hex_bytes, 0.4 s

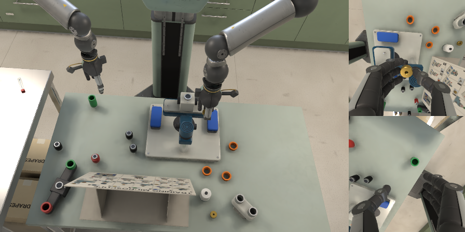R -280 981 788, 0 100 -1, -49 1 87, 71, tips 0 -45 145, 23 44 147, 0 44 147, -23 44 147. L 164 915 610, 1 100 0, -5 1 -100, 23, tips 0 20 144, 23 -15 146, 0 -20 147, -23 -16 146. Base. Camera 1182, 4 84 54, 100 -5 0

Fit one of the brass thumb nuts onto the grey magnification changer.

8008008008008008006DE8008008008008008008008008008008008003D15C87497FB8087FEEF1800800800800800800800800800800800800800800800
